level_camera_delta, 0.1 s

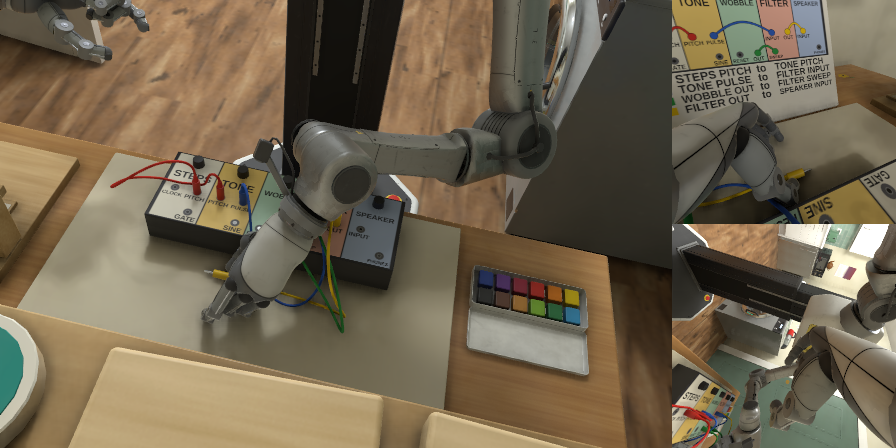R -236 494 686, 84 35 -41, 44 -1 90, 39, tips 13 13 128, 16 89 130, 6 47 80, -11 44 72. L -91 690 427, -51 85 13, 25 0 97, 41, tips 12 -10 130, 16 -89 132, 6 -47 80, -11 -43 71. Base. Camera 1466, 7 78 62, 100 -10 0

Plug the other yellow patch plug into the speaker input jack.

R500500500500500500500 L498505499500500500469t502476496i502522496m501500496r500500498 B500500500
